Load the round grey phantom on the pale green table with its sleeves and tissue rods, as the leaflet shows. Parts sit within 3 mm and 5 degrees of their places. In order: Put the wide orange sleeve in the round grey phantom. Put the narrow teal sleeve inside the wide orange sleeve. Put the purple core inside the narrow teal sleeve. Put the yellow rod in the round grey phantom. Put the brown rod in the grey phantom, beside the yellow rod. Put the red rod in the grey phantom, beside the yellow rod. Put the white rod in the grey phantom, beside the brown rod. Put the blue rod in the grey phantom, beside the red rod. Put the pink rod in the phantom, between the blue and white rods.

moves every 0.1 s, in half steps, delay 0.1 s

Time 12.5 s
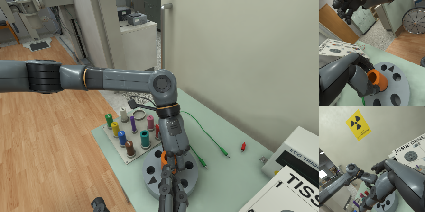C542 R493564277471529591594489533096t517487622i529606623m506607625r482607621e425595171 L509607314499600502467498595045t517485624i526424625m506424625r486457556e420559354

L502502500
L502504502
L502504502
L502502500500500498500
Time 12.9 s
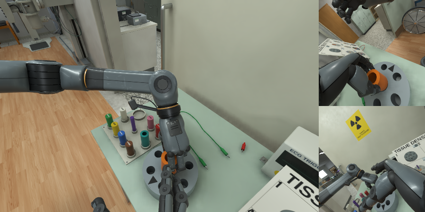C542 R493564277471529591594489533096t517487622i529606623m506607625r482607621e425595171 L509608314499600502467498595045t517485624i526424625m506424625r486457556e421559353

L502504500
L500508500
L498512500
L498518500
